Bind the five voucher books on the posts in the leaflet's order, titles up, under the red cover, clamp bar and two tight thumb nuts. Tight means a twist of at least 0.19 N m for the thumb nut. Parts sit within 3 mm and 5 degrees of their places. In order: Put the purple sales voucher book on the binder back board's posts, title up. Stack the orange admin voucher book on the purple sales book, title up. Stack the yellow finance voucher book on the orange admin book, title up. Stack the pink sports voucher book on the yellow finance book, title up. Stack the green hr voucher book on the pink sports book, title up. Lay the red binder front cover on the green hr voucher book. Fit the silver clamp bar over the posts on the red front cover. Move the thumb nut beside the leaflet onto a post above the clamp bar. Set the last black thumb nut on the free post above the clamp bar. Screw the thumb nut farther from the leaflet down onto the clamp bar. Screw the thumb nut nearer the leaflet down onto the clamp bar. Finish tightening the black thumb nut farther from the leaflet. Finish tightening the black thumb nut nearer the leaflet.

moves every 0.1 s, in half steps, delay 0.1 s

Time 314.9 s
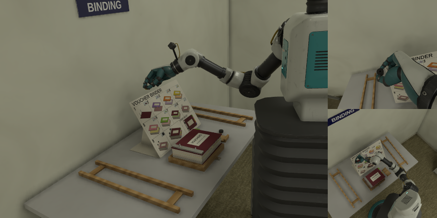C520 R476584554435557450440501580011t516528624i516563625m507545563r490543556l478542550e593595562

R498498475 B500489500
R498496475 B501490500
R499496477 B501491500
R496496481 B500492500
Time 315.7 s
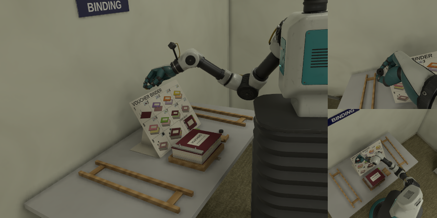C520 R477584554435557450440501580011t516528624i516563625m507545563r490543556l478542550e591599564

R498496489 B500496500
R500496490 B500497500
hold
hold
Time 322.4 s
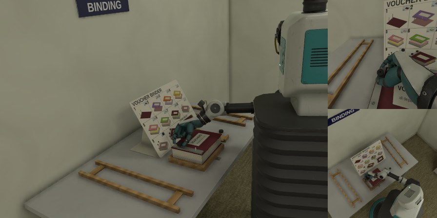C520 R507647536457571444420499560023t515521625i515573625m506544572r490540565l479539558e626613546

R497450514493502502500l500500501
R492450533486508507500m500500501
R490458551477512511500
R488460561472514514500
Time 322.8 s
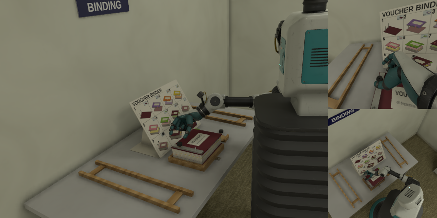C520 R505638541453565441422501563041t515508625i515585625m506544574r490540566l479539559e627611553

R489462563470514515500
R487462563472514516500
R487462563472514516500
R488462561474514514500
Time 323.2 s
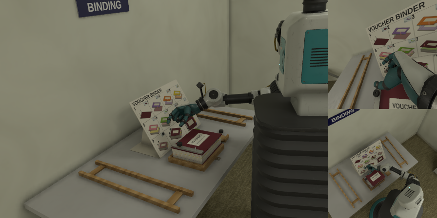C520 R503630554441547434428508569042t515508625i515586625m506544574r490540566l479539559e627607561

R489466555474514514500
R492472541481510512500
R494482525486508507500
R497490512
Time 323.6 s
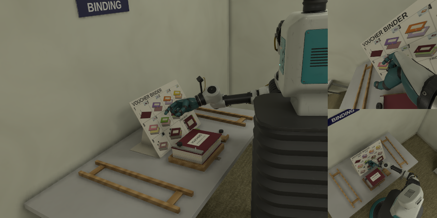C520 R501623565433530433433513573042t515508625i515586625m506544574r490540566l479539559e627605563

hold
hold
R499496496
R499496496
hold
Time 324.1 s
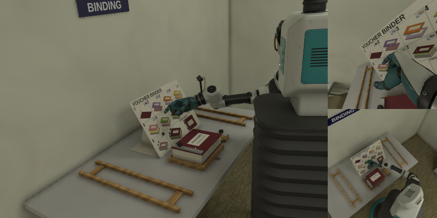C520 R500623566432529433434514574042t515508625i515586625m506544574r490540566l479539559e626605563

hold
hold
R499496496
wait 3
Ri500501501m500500501
Rt500495500i502506501m499500511
Rt500488500i505511500m498512533
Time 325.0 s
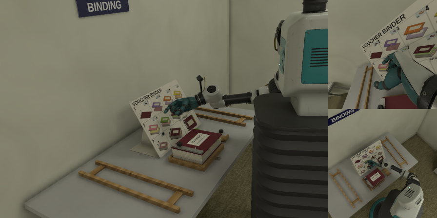C520 R500623566432529433434514574043t515508625i515587626m506544575r490540566l479539559e626605563

Rt500483499i506514500m499543547
Rt500485498i506513498m501557537
Ri504509498m502543517
Ri502504499m502525501
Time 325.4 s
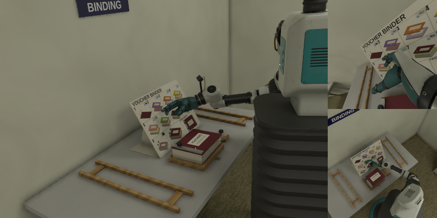C520 R500623566432529433434514574092t515490624i522603625m505591626r490540566l479539559e626605563

hold
Rm500506499
hold
R500496498
R500488500495502503500
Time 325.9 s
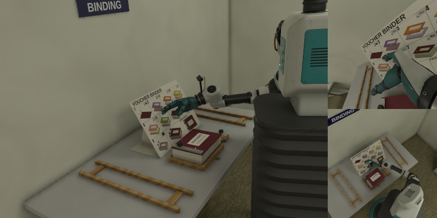C520 R500623566432529433434514574096t515488623i524606624m506606625r490540566l479539559e626605563

R496474507488508507500
R494458517481514512500
R494442525472520516500
R497430536462526520500
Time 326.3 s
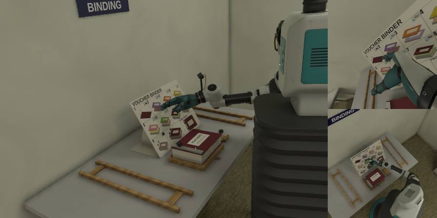C520 R499616569426518435438518576096t515488623i524606624m506607625r490540566l479539559e627605564

R501422548451532523500
R506416561443536525500
R514420571436538526500
R523430577430540526500
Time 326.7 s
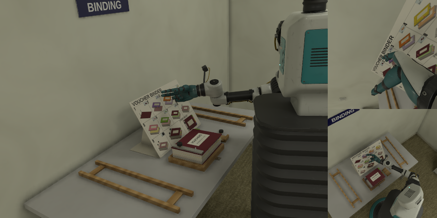C520 R500599581413484454452537579096t515488623i524606624m506607625r490540566l479539559e629603565

R529442583424542527500
R534460582420544524500
R539480579419542522500
R542502572418542517500
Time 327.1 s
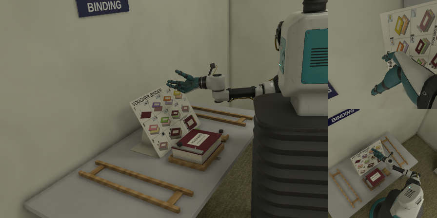C520 R507589600411455498464570562096t515488623i524606624m506607625r490540566l479539559e633601567

R543520562421540514500
R542534547425538511500
R541544534433536507500
R540548522439532504500
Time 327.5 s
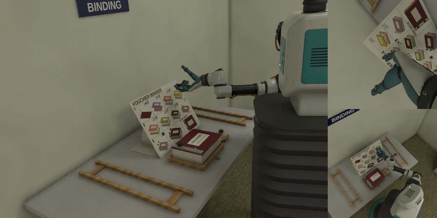C520 R516594615421460546469591526096t515488623i524606624m506607625r490540566l479539559e636600568

R535546510449526500500
R528538503457522498500
R523532499466516498500
R515522497478512499500
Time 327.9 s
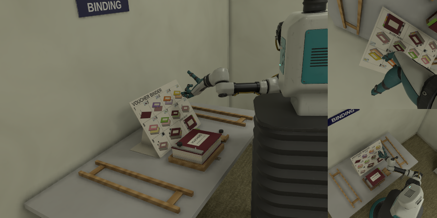C520 R524604618431480570471596498096t515488623i524606624m506607625r490540566l479539559e638599569

R507510498488506497500
R501500496496502499500
hold
R499498498
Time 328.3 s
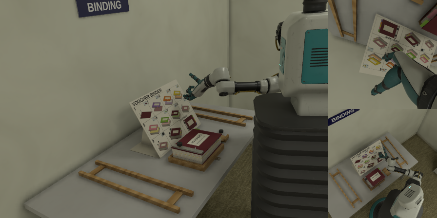C520 R526607618434486574471595492096t515488623i524606624m506607625r490540566l479539559e638598569

hold
hold
hold
hold
R498498500
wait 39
R503504495494502499500t500510501i500492501m500494500
R508514492486506497500t500516501i500485501m500488500
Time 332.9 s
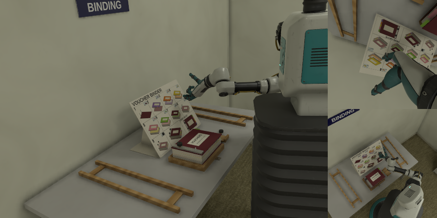C520 R526607618434487574471595492096t515488623i524605624m506606625r490540566l479539559e638598569

R515526487477510494500t500515501i500486501m500488500
R520532484469512491500t500513500i500488500m500488500
R523536483467514490500t500514500i500489500m500488500
R525538483465514490500t500514500i500489500m500488500
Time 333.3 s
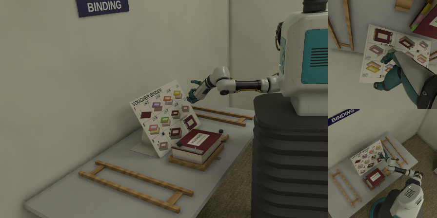C520 R530614616439503579475594477067t515507624i523587626m506591625r490540566l479539559e639597570

R525540483465514490500t500511500i500489500m500488500
R524538485465514490500t500503500i500495500m500488500
R524538485465514490500t500502500i500495500m500495500
R522536485467514492500t500498500i500499500m500500499
